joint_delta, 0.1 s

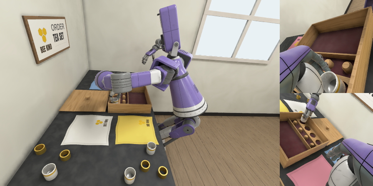R joints 40 87 13 127 115 -76 -17, 365 -260 283, 0 0 -100, 53 85 0, 96, tips 15 -12 123, 21 106 124, 4 106 125, -13 107 122. L joints -48 109 58 106 129 -61 -84, 403 252 93, 0 0 -100, 18 98 0, 43, tips 15 -16 124, 24 -73 125, 6 -74 125, -10 -44 55. Torso joints 407. Base. Camera -116 945 648, 36 -79 -49, -88 -46 10

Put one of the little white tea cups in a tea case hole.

R500499500500500499500500t500500500i500500500m500500500r500500500 L492503496497499509493485t501482497i499509499m500509498r500500500 B500500500
